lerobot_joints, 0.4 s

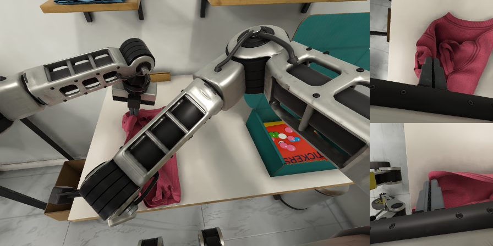R joints 88 -9 -111 114 -124 71 29, 259 132 833, 28 26 -92, 92 19 34, 3. L joints 76 20 -82 88 -119 103 62, 496 103 879, 18 28 -94, -3 -96 -29, 2. Torso joints 380. Base. Head -8 50. Camera 116 -11 1249, 64 -9 -77, -14 -99 0
{"right_j1.pos": 87.9, "right_j2.pos": -8.9, "right_j3.pos": -110.7, "right_j4.pos": 114.0, "right_j5.pos": -124.3, "right_j6.pos": 70.8, "right_j7.pos": 29.2, "right_grip.pos": 2, "left_j1.pos": 76.2, "left_j2.pos": 19.8, "left_j3.pos": -82.3, "left_j4.pos": 88.4, "left_j5.pos": -119.5, "left_j6.pos": 103.0, "left_j7.pos": 62.0, "left_grip.pos": 2, "t1.pos": 380.4, "forward.pos": 0.0, "left.pos": 0.0, "turn_left.pos": 0.0, "pan.pos": -8.0, "tilt.pos": 50.1}

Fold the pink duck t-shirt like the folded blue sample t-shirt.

{"right_j1.pos": 89.6, "right_j2.pos": -8.7, "right_j3.pos": -112.6, "right_j4.pos": 115.3, "right_j5.pos": -125.0, "right_j6.pos": 68.8, "right_j7.pos": 22.2, "right_grip.pos": 0, "left_j1.pos": 76.2, "left_j2.pos": 14.5, "left_j3.pos": -84.7, "left_j4.pos": 84.7, "left_j5.pos": -121.1, "left_j6.pos": 103.4, "left_j7.pos": 60.6, "left_grip.pos": 0, "t1.pos": 380.2, "forward.pos": -0.2, "left.pos": 0.0, "turn_left.pos": 0.0, "pan.pos": -7.9, "tilt.pos": 50.1}
